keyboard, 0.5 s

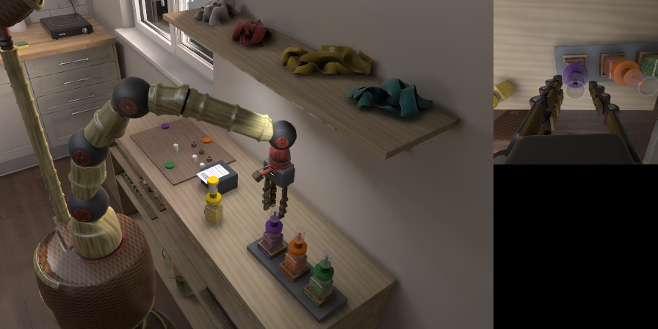R 114 893 963, 0 100 0, 60 0 -80, 45. Base. Camera 1112, 1 60 80, 100 -2 0

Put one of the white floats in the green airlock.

> a12 r24 w18 x8
